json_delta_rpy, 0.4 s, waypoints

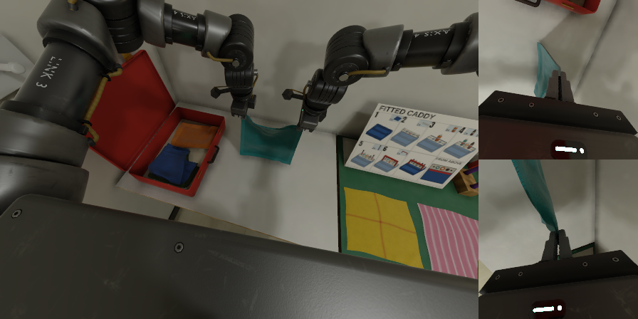R 570 -137 1057, 28 0 -96, 96 -10 28, 6. L 593 78 1056, 27 -3 -96, 96 -10 28, 3. Base. Head 10 58. Camera 118 12 1499, 52 9 -85, 17 -98 0

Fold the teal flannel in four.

{"right": {"position": {"x": -0.1, "y": 0.0, "z": 0.1}, "grip": 0.06}, "left": {"position": {"x": 0.0, "y": 0.0, "z": 0.1}, "rotation": {"roll": 0.0, "pitch": -0.1, "yaw": 0.0}, "grip": 0.01}, "base": {"forward": -0.1, "left": 0.0, "turn_left": 0.0}}
